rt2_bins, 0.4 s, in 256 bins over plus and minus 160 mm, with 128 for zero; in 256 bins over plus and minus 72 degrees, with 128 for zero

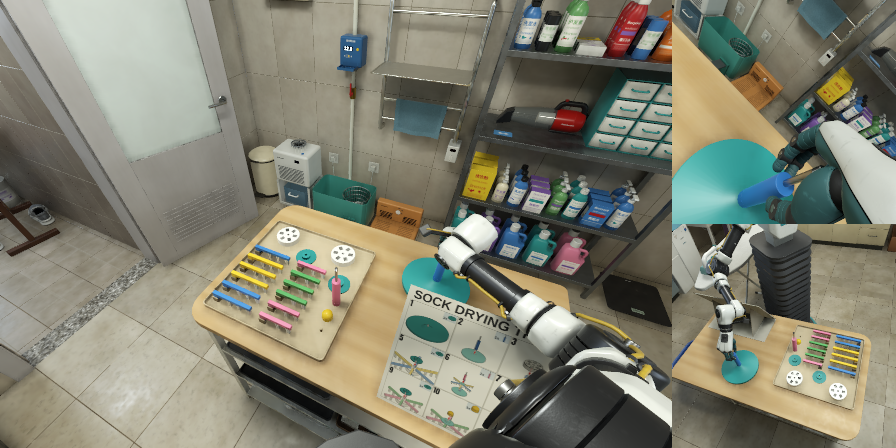R 406 -608 139, 0 0 -100, 74 -67 0, 24, tips 14 27 124, 23 67 125, 6 66 125, -10 43 56, -22 42 51. Base. Head -30 42. Camera 64 -48 790, 64 -37 -67, -50 -87 0

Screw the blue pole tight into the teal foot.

0 128 127 128 128 128 176 187 128 128 128 128 128 128 128 129 128 128 128 130 128 128 128 128 128 128 128 128
